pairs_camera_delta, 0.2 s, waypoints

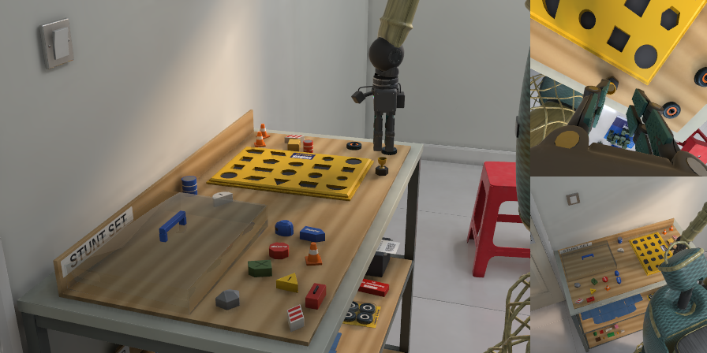R 309 -93 1821, 3 92 38, 13 -38 92, 40. Camera 1512, -3 -92 -38

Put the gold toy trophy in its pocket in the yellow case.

position x=-5 y=+4 z=-15 rotation rx=-0.2 ry=-1.7 rz=+0.1
